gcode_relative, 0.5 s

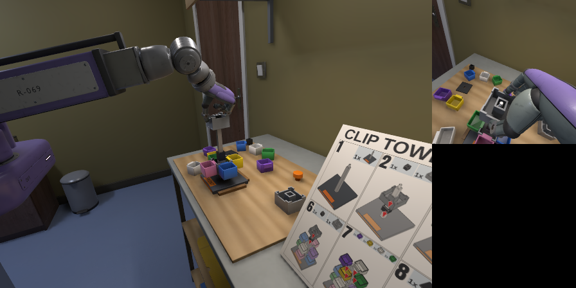R 666 -15 246, -3 39 -92, 100 3 -2, 30, tips 16 11 122, 15 79 123, 7 32 70, -8 29 64, -17 31 56. Base. Camera 423 -634 395, 32 88 -34, 92 -37 -10

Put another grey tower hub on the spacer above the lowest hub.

G91 G1 X0.5 Y-0.3 Z-72.3 A0.1 B0.0 C2.6 S14.6
